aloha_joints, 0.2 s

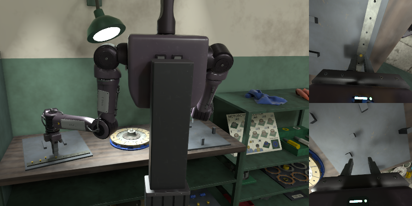R joints 22 -4 16 76 -55 -102 48, 537 -234 127, 0 0 -100, -14 -99 0, 45. L joints 1 1 63 89 -40 -90 -81, 289 530 50, 1 0 -100, -85 -53 0, 19. Torso joints 876. Base. Camera -927 139 689, 95 -10 -29, -9 -100 3
[0.021, 0.015, 1.097, 1.554, -0.701, -1.576, -1.413, 0.18, 0.389, -0.066, 0.288, 1.334, -0.958, -1.777, 0.843, 0.41, 0.876, 0.000, 0.000, 0.000]

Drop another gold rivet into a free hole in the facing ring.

[0.004, 0.023, 1.079, 1.531, -0.693, -1.545, -1.403, 0.18, 0.389, -0.066, 0.288, 1.334, -0.958, -1.778, 0.843, 0.41, 0.876, 0.000, 0.000, 0.000]
